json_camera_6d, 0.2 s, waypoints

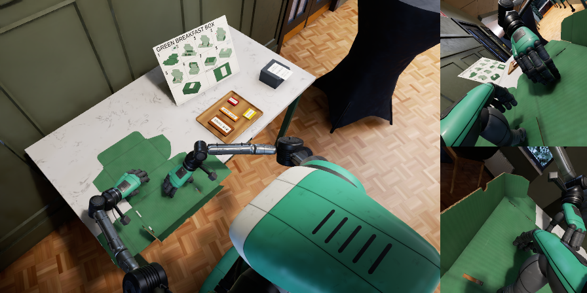R -162 173 1147, -10 48 87, -77 52 -37, 86, tips 15 -5 124, 20 97 126, 4 97 125, -13 98 122, -28 98 105. L -320 160 1125, 10 15 98, -60 80 -6, 44, tips 16 -18 124, 21 -77 125, 4 -77 125, -12 -77 122, -28 -79 109. Base. Camera 1864, 3 -53 -85
{"right": {"position": [-0.162, 0.173, 1.147], "rotation": [0.629, 0.709, -0.319, -0.771, 0.518, -0.369], "gripper": 0.086, "thumb": [0.015, -0.005, 0.124], "index": [0.020, 0.097, 0.126], "middle": [0.004, 0.097, 0.125], "ring": [-0.013, 0.098, 0.122], "little": [-0.028, 0.098, 0.105]}, "left": {"position": [-0.320, 0.160, 1.125], "rotation": [0.791, 0.586, -0.175, -0.602, 0.796, -0.059], "gripper": 0.044, "thumb": [0.016, -0.018, 0.124], "index": [0.021, -0.077, 0.125], "middle": [0.004, -0.077, 0.125], "ring": [-0.012, -0.077, 0.122], "little": [-0.028, -0.079, 0.109]}, "base": [0.000, 0.000, 0.000]}

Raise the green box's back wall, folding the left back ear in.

{"right": {"position": [-0.161, 0.179, 1.157], "rotation": [0.632, 0.704, -0.323, -0.769, 0.521, -0.370], "gripper": 0.084, "thumb": [0.015, -0.002, 0.124], "index": [0.020, 0.097, 0.126], "middle": [0.004, 0.096, 0.125], "ring": [-0.013, 0.098, 0.122], "little": [-0.028, 0.098, 0.105]}, "left": {"position": [-0.322, 0.161, 1.128], "rotation": [0.791, 0.585, -0.178, -0.602, 0.796, -0.061], "gripper": 0.045, "thumb": [0.015, -0.017, 0.125], "index": [0.021, -0.077, 0.125], "middle": [0.004, -0.077, 0.125], "ring": [-0.012, -0.077, 0.122], "little": [-0.028, -0.079, 0.109]}, "base": [0.000, 0.000, 0.000]}
